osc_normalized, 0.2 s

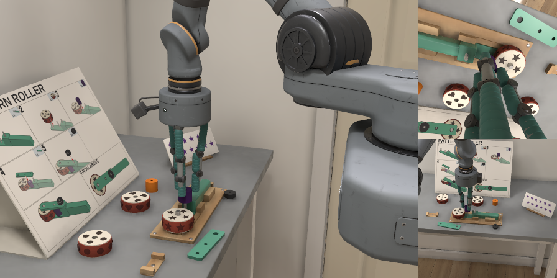R 467 -237 81, 0 0 -100, -86 50 0, 26. Camera 150 730 519, 25 -91 -32, -96 -27 1

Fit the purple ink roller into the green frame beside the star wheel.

[-0.001, 0.001, -0.028, 0.000, 0.000, 0.000, 0.68]
